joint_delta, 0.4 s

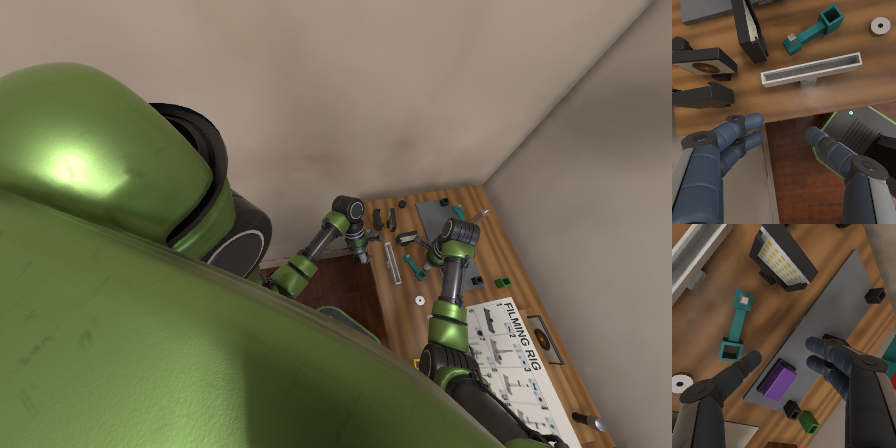R joints -19 9 87 6 -111 18, 521 -76 116, 40 3 -92, 92 3 40, 48, tips 0 -33 146, 12 31 146, -12 32 147. L joints -1 -11 104 35 -109 29, 406 122 112, 32 -27 -91, -84 -52 -15, 46, tips 0 32 145, 12 -30 146, -12 -30 146. Torso joints 757. Base. Camera 83 36 962, 35 25 -90, 58 -81 0

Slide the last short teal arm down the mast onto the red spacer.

R496537418618493708500t500501500i500500500m500500499 L500500500500500500499t500500500i500500500m500500500 B500500500
